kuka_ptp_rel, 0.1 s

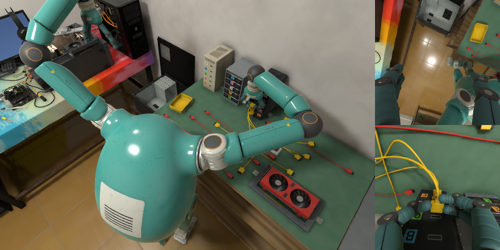R joints 114 87 -75 114 93 -87 -24, 509 -290 903, 16 -7 -99, 22 97 -3, 14, tips 0 -19 130, 12 10 130, -12 16 132. L joints 47 146 5 83 -35 115 -77, 329 389 1221, 0 0 -100, 0 -100 0, 126, tips 0 75 145, 12 -74 147, -12 -74 147. Torso joints 362. Base. Camera -296 -333 1722, 55 28 -79, 41 -91 -4

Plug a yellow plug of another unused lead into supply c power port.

R: PTP_REL {A1 -0.07, A2 -0.20, A3 -0.01, A4 -0.57, A5 -0.08, A6 0.02, A7 -0.39}
R: GRIP(0.3)
